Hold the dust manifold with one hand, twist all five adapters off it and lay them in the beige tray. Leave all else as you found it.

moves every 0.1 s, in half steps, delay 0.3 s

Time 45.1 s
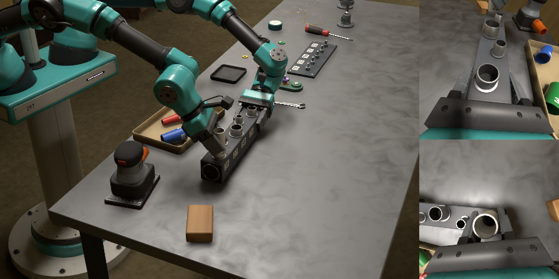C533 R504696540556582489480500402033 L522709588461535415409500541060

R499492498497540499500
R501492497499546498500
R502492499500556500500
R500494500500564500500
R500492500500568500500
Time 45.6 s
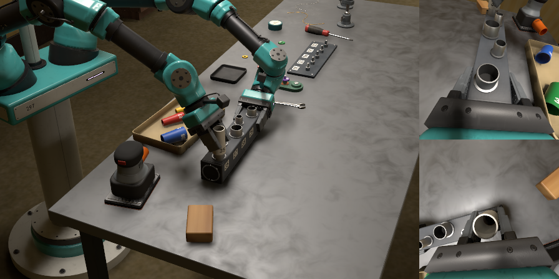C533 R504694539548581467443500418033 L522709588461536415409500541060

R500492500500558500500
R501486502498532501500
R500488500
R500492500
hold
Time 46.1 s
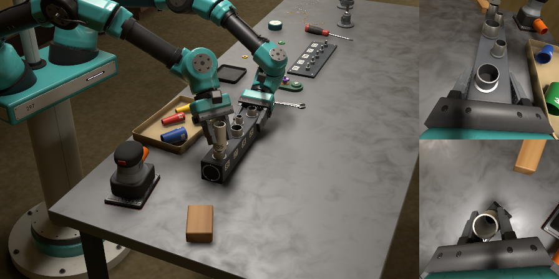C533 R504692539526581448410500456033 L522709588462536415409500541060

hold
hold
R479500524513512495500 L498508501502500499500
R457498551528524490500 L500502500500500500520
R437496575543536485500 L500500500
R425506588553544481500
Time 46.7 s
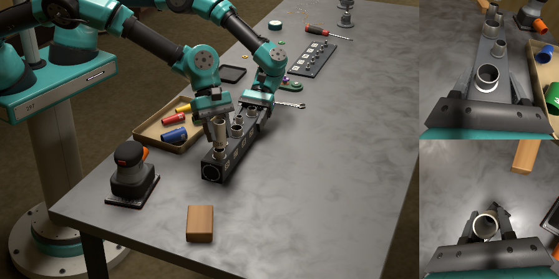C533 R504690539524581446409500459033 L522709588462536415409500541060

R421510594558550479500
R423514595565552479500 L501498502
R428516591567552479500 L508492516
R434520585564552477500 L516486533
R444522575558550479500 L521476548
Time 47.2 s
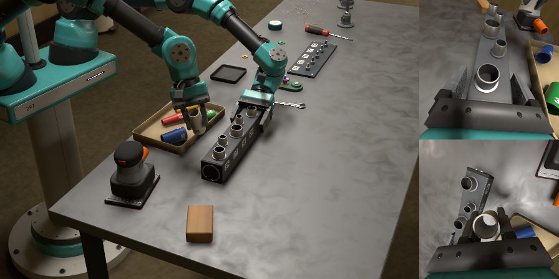C533 R487691559523594473403523497033 L522710588462536415409500541080

R451522566555546483500 L524470555
R460522554550540485500 L528462560504496499500
R469522543543536485500 L526456563512490498500
R473524537540534486500 L525448565518486496514
R477528531538530487500 L523446564525480493500
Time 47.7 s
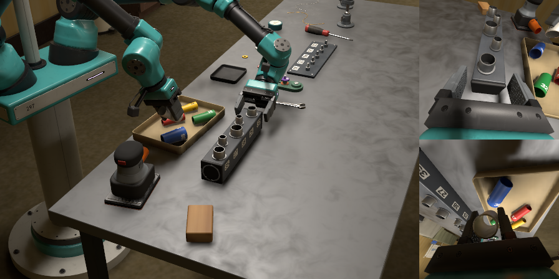C533 R471696580539591513421526555033 L526705598462536415409500541080

R480530526538530487500 L521438565531474491500
R485532522534526488500 L516432562533472491500
R489536517528522488500 L512426564531472491500
R493540511516514492500 L508428559525478493500
R495538504508506497500 L502436548520484495500
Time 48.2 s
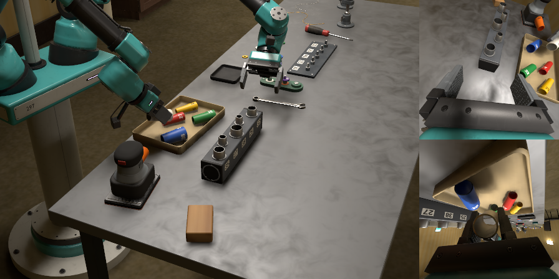C533 R463703590557577529445510583033 L532691615477553418403498525094

R498528501504502499500 L500452536514490497500
R500514500502500499510 L500466523508494499500
R501506502 L500482513
L499494504502500499500
hold
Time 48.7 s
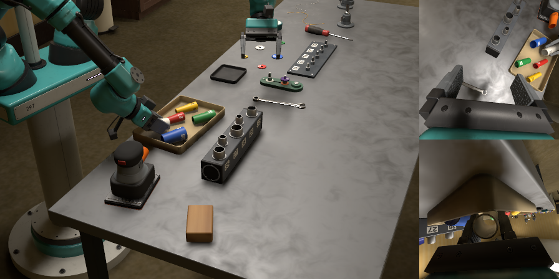C533 R461712592564569532455500589033 L534673629495569428400500507094

hold
hold
R498472501
R496440501500500500540
R489410504500500500540
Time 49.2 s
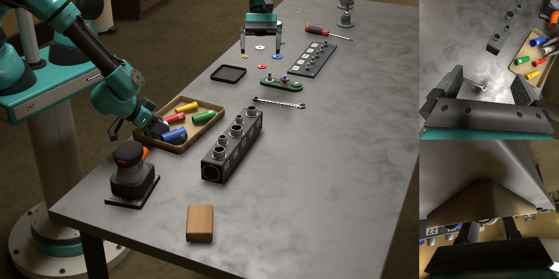C533 R462713592564569533455500589043 L534671631496571430400500506094

R480398509500500500540
R467394516500500500537
R460408518
R460434518
R467458516
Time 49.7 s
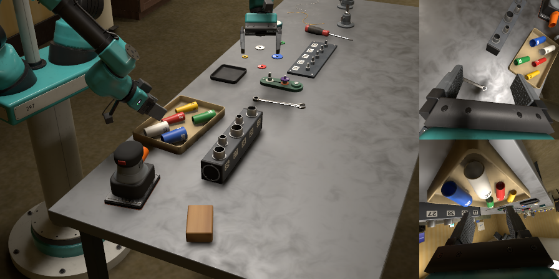C533 R459695593564569533455500589066 L534671631496571429400500506094

R484480508
R495494504
R500500500
hold
hold
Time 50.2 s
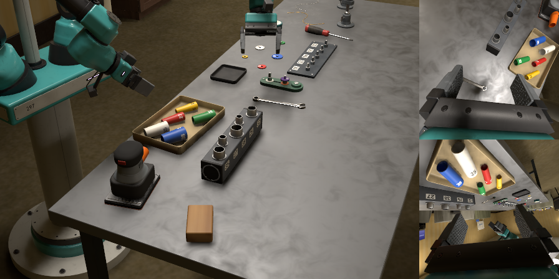C533 R450679597564569533455500589094 L534671631496571429400500506094

hold
hold
hold
hold
hold
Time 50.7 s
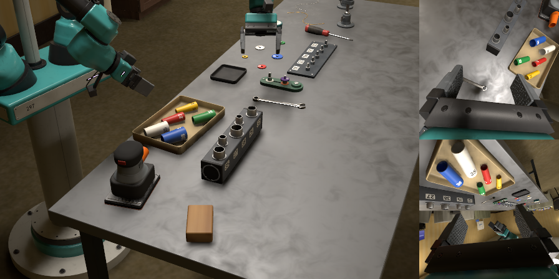C533 R450679597564569533455500589094 L534671631496571429400500506094

hold
hold
hold
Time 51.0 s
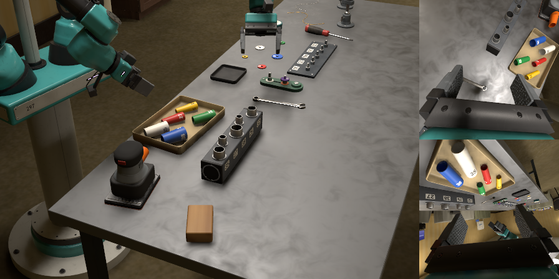C533 R450679597564569533455500589094 L534671631496571429400500506094

hold
hold
hold
hold
hold
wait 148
done
